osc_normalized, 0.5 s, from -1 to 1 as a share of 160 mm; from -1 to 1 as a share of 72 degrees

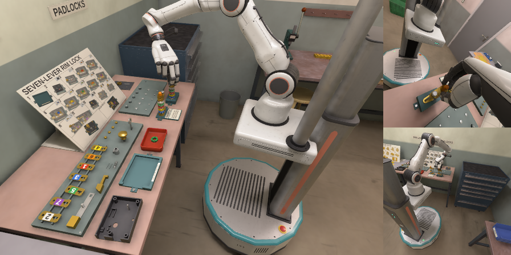R 573 -9 944, -2 2 -100, -76 65 3, 18, tips 22 47 176, 34 89 178, 8 85 177, -15 61 80, -31 59 72. Base. Camera 142 845 1443, 26 -72 -65, -93 -36 3

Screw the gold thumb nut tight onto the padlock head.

[-0.001, 0.005, -0.004, -0.002, -0.003, 0.438, 0.65, -0.017, -0.070, 0.014, 0.007, 0.048, 0.008, 0.000, 0.043, 0.010, 0.000, 0.000, 0.000, 0.000, 0.000, 0.000, 0.000, 0.000, 0.000]
